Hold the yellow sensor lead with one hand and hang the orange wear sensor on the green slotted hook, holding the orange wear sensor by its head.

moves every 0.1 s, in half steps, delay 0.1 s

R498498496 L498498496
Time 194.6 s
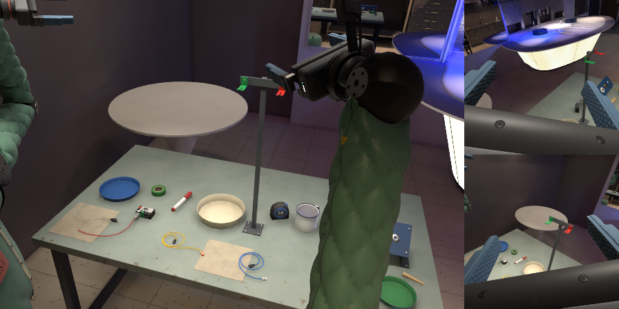C529 R527542415470507595588463531110e516648311 L387546533589507545540535416110e307640577

L502502500
L510508508
L523518523
L536532538
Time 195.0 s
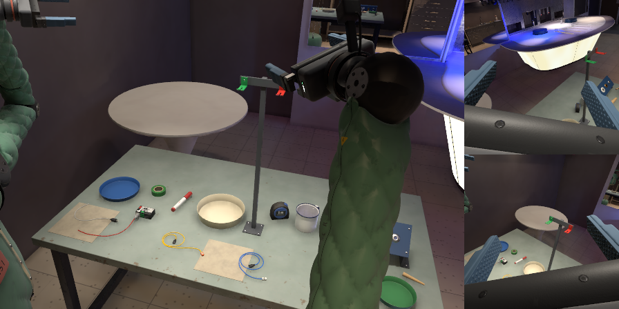C529 R527542415470507595588464531110e516648311 L389548535589507545540535416110e308642577

L550546548
L560556555
L566562551
L568566547
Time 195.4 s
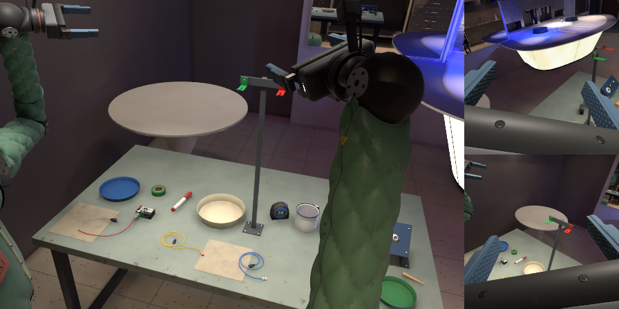C529 R527542415470507595588464531110e516648311 L403560547589507545540535415110e316662576

L570568537
L571568529500500500496e507574478
L573572523e503566476
L575576517500500500488e501564476
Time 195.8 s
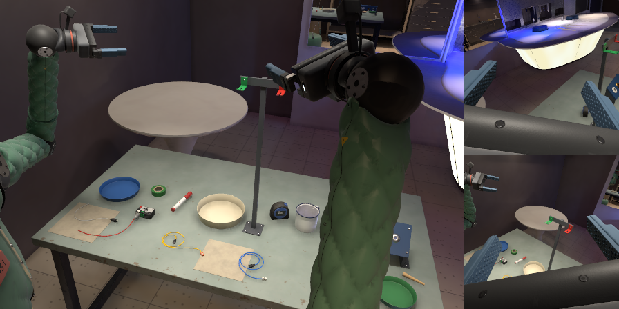C529 R527542415470507595588464531110e516648310 L417574554589507545540535415110e318675572

L574576509
L572578503502500502480
L574582497502500506500
L572580491502500510472
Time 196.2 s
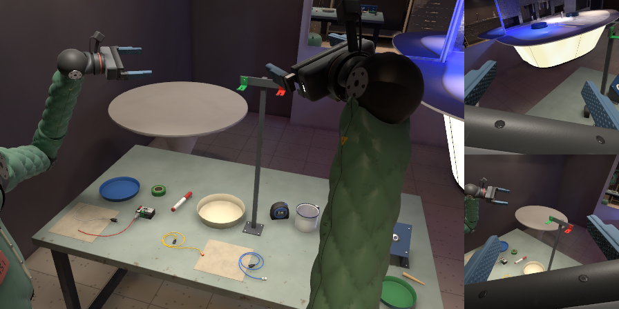C529 R527542415470507595588464531110e516648310 L433592557589508545540536416110e319687567

L569580485503502516500
L567584479505504524491
L561582477507506530500
L559582475506506536492e488414536
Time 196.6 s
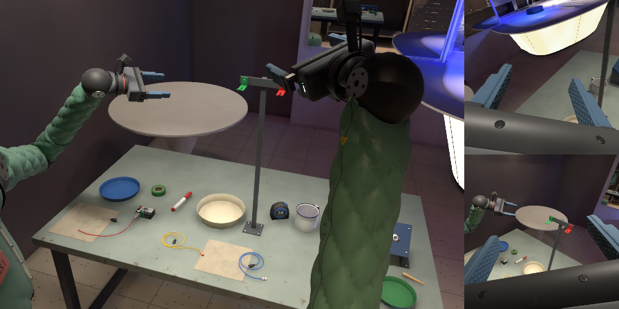C529 R527542415470507595588464531110e516648310 L450613553587522544531546417074e317684568

L555580473506508536500e494398538
L549576470506508536500e506400536
L546576468504510536491e525424531
L542574468504510534500e557482517
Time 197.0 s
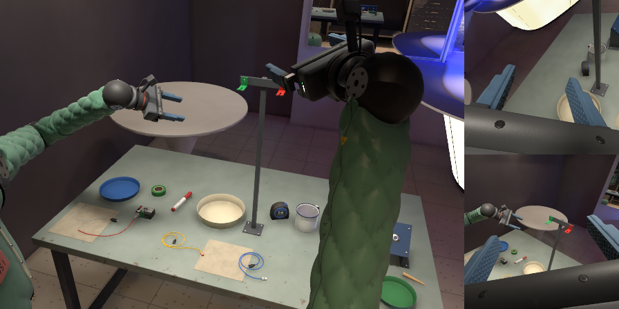C529 R527542415470507595588464531110e516648310 L461628548582540542515555418057e317669574

L542576466504512534492e582526506
L542580460504514536500
L542584458502514536492
L540586454502516536500
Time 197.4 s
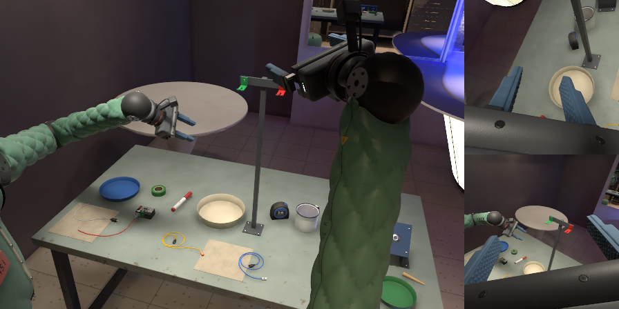C529 R527542415470507595588464531110e516648311 L470646541572558537493559420041e330668576

L536584452502516536492
L530584451502518534500
L528584451500518534494
L524588451498518534500
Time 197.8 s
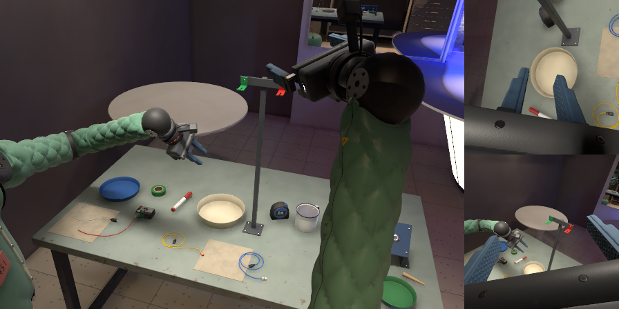C529 R527542415470507595588464531110e516648310 L479668530557577529465554424027e350678573

L522588449498520534500
L516588451497522532500
L512590449497522532500
L506590450495522532500e549544472
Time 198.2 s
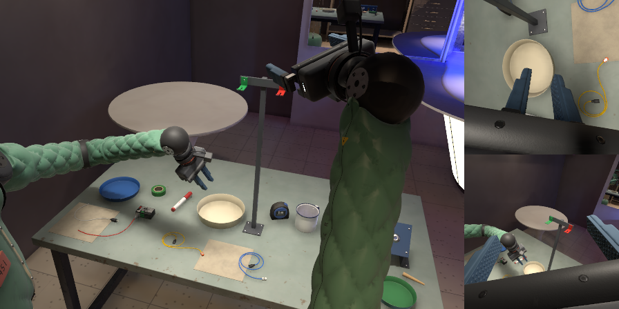C529 R527542415470507595588464531110e516648310 L483685521542588521444544429027e358684570

L504590448495522532500
L498590452493522530500
L492592452493524530500
L484592455491524528500
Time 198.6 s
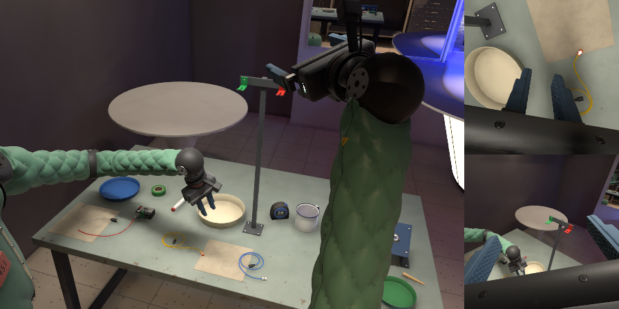C529 R527542415470507595588464531110e516648311 L483708509521597510423523441027e367693564

L480590457489524528500e518504493
L478578463489522526500e516498497
L479562473493516520500
L483546479493512514500
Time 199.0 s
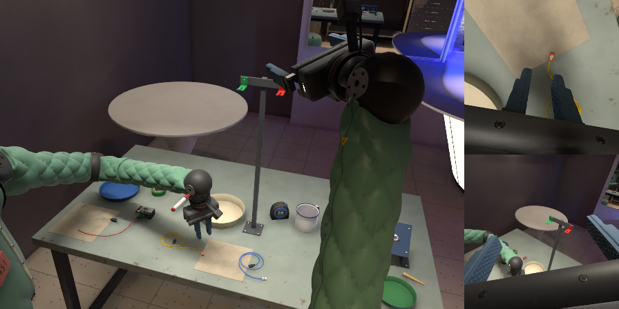C529 R527542414470507595588464531110e516648310 L479724502505600502412506452027e369693563

L489524487496508508500
hold
hold
hold
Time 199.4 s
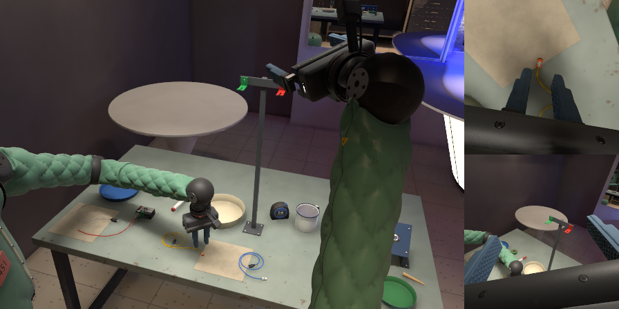C529 R527542414470507595588464531110e516648310 L477729500500600500410500456027e369695562

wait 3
L498496498
hold
hold
L500506496
L502520494
L506534492500498500500
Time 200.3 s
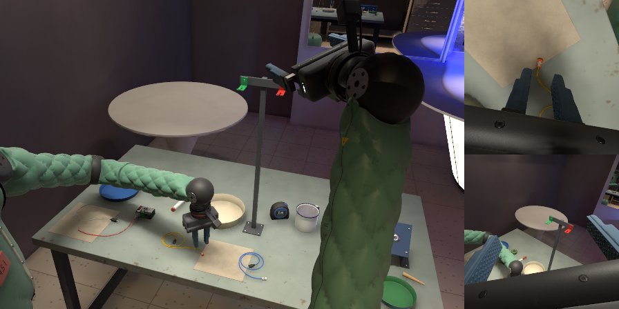C529 R527542414470507595588464531110e516648310 L477730500500600500410500456027e369696562

L508540490
L504536492
L502526494
L500516496
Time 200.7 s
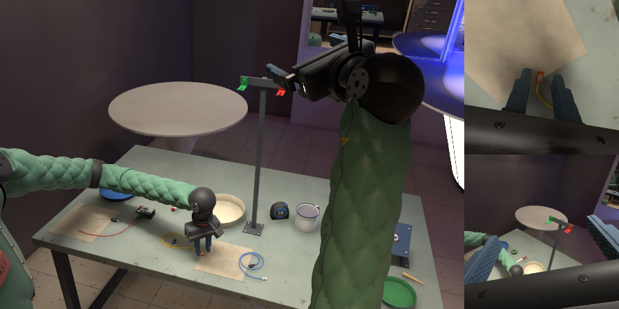C529 R528542415470507595588464531110e516648310 L479739498500600500411500455027e369699559

L498510498
L498504500
hold
hold
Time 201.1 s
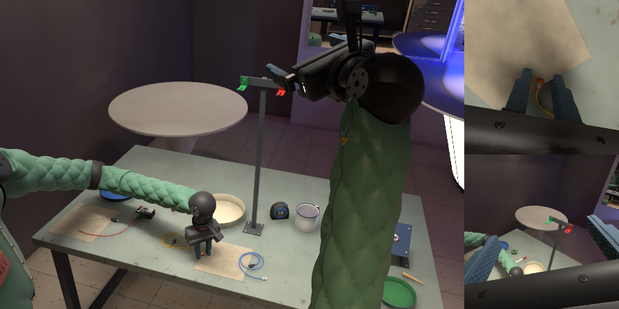C529 R527542414470507595588464531110e516648310 L479741498500600500411500455027e369700559

L498498500
L498498500500498500473
hold
hold
hold
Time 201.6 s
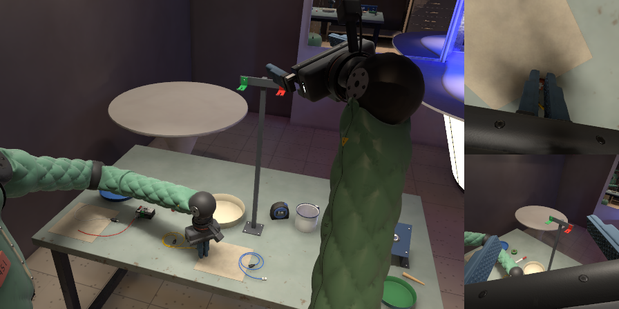C529 R527542414470507595588464531110e516648310 L479742498500600500411500454008e369700559

hold
R496500502 L500492498
R494506508 L500486498
R491514518500500502500 L500474500502498496500
R489522528500502504500 L500460500502494492500
